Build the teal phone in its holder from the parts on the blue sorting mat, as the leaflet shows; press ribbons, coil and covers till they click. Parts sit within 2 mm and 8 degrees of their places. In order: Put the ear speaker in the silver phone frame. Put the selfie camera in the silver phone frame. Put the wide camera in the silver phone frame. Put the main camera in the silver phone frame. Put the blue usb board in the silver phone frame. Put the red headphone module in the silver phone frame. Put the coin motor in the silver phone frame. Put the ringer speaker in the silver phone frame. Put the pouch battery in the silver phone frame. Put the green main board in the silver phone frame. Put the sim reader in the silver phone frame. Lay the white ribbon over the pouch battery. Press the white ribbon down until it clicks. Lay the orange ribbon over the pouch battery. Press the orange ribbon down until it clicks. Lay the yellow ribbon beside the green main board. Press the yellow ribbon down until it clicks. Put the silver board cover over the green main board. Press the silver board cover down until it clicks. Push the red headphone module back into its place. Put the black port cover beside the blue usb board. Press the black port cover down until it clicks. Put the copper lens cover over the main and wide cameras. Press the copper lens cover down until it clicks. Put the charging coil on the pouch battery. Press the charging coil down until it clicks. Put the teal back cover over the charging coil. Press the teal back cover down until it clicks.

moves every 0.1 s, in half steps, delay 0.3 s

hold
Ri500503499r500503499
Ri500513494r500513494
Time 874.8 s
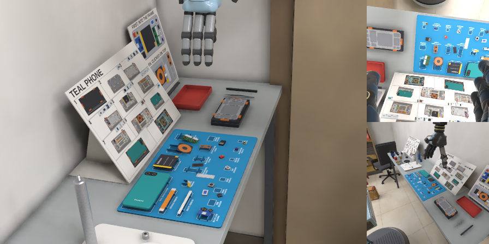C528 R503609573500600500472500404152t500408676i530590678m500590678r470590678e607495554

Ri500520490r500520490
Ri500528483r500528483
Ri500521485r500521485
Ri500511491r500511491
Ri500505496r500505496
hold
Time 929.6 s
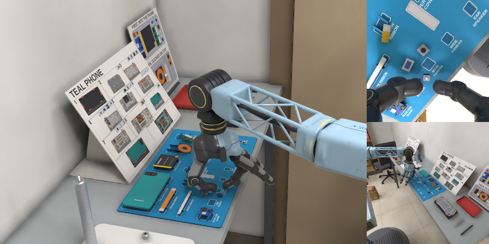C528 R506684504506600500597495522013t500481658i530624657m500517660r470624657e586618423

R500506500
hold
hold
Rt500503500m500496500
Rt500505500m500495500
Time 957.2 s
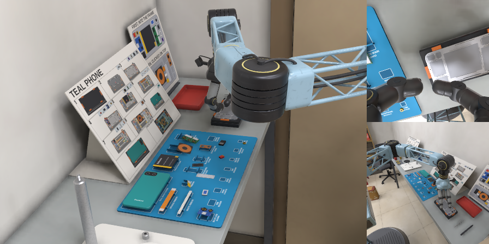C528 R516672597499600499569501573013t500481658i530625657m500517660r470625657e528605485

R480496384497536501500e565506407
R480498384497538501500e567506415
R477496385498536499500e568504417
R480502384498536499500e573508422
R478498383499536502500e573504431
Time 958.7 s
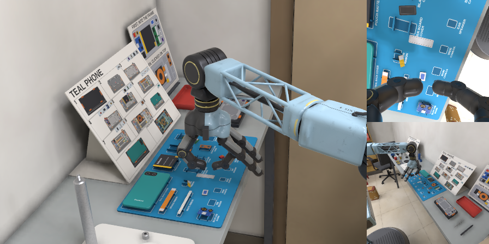C528 R500672510500600500599500483013t500481658i530625657m500517660r470625657e579612427

R487524425498520499500e531514486
R492522452
R495514478
hold
R499500502499500502500
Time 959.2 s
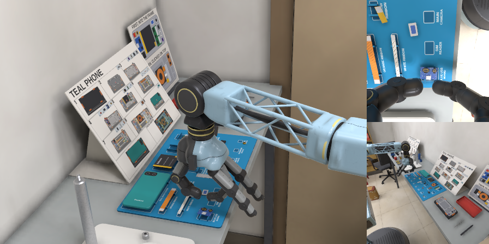C528 R496677485501600501591500459013t500481658i530625657m500517660r470625657e591615421

hold
hold
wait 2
R501500503
hold
hold
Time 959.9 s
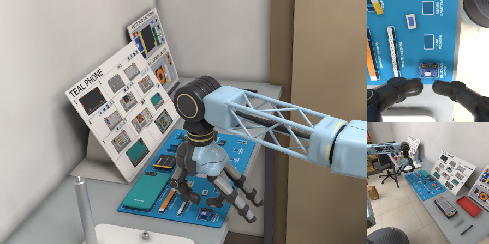C528 R495678484500600500591500460013t500481658i530625657m500517660r470625657e593615420

hold
R502516501499498497500
R504532502
R502536501e496518503
R500526500e499520502
R500516500
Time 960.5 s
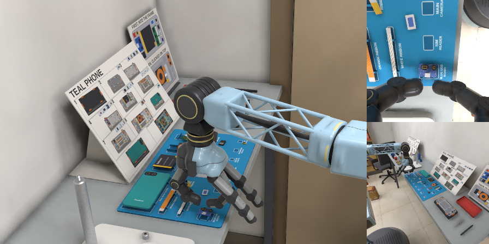C528 R496680484501600499592499460013t500481658i530625657m500517660r470625657e592615420

R502510501
R502506501
hold
hold
Rt500501501m500499501
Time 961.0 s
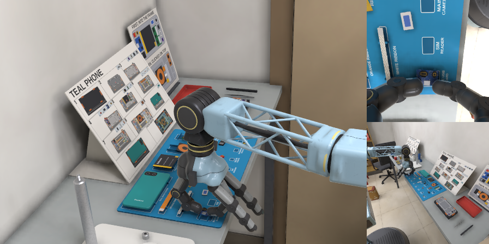C528 R496685484501600499592499460013t500481658i530625657m500517660r470625657e592618421

Rt500505500m500496500
hold
Rt500505500m500495500
Rt500504500m500496500
Rt500498500m500496500
Rt500499500m500499500
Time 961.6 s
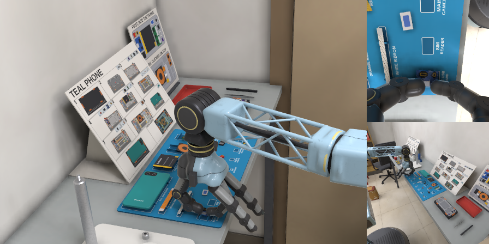C528 R496686484501600499592499460006t500484658i530625657m500513660r470625657e592619421

Rt500500499i500498502r500498502
Ri500496503r500496503
Rt500501500i500496504r500496504
Ri500497503m500499500r500497503
Ri500498502r500497502
Ri500498502r500499501
Rr500499501
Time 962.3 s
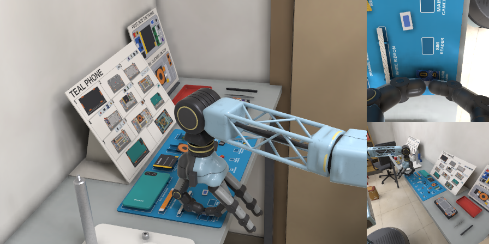C528 R496686484501600499592499460003t500485658i530622659m500511660r470622659e592619421

R500494500
R500484500i500501499r500500499
R503470512r500502498e492482503
R506460534r500501499e487482505
R511460561498498499500r500499501e469482514
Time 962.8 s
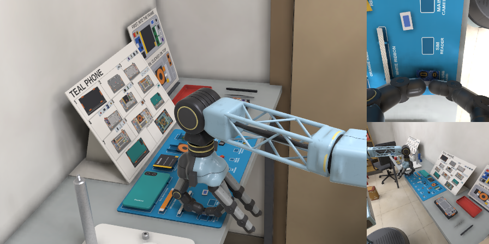C528 R496685484501600499592499460003t500485658i530620661m500511660r470620662e592618421

R515464585e457480520
R518472602e451480523
R519478609e444486529
R520480611500498500500e438488532
R523488615e435494538
